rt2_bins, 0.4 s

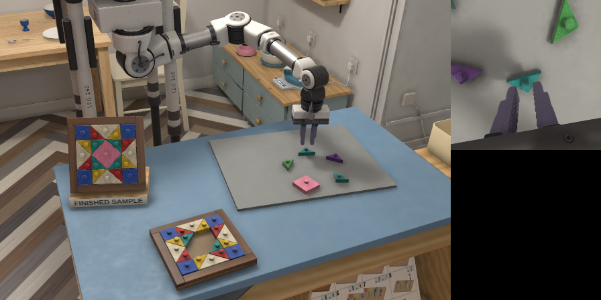R 599 456 65, -1 0 -100, -36 -93 0, 20. Base. Camera 1786 -343 936, -77 33 -54, 39 92 1

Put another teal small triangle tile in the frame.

0 126 131 124 128 128 128 209 128 128 128
